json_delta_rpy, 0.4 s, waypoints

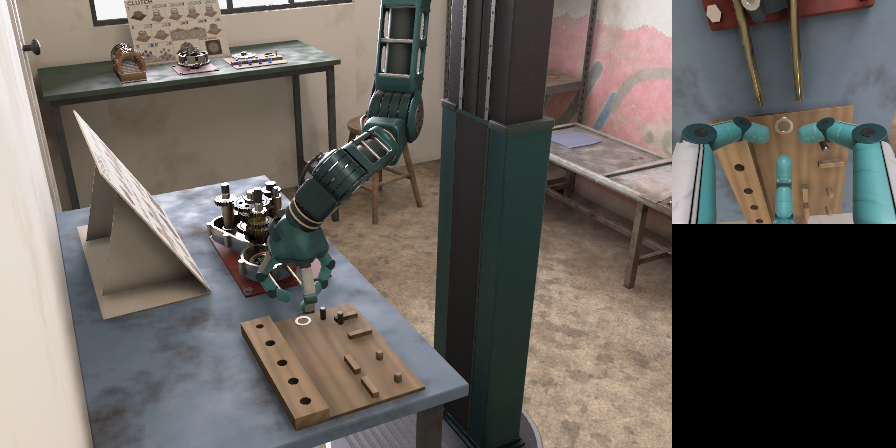R 385 187 842, 0 0 -100, -79 61 0, 36, tips 0 -26 136, 23 13 136, -22 13 136. Base. Camera 714 1111 1451, -36 -83 -43, -91 41 -3

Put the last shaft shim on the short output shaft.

{"arm": {"position": {"x": 0.3, "y": 1.8, "z": -38.8}, "thumb": {"thumb_x": 0.0, "thumb_y": 0.4, "thumb_z": -0.1}, "index": {"index_x": 0.5, "index_y": 0.0, "index_z": 0.1}, "middle": {"middle_x": 0.0, "middle_y": 0.6, "middle_z": 0.1}}}
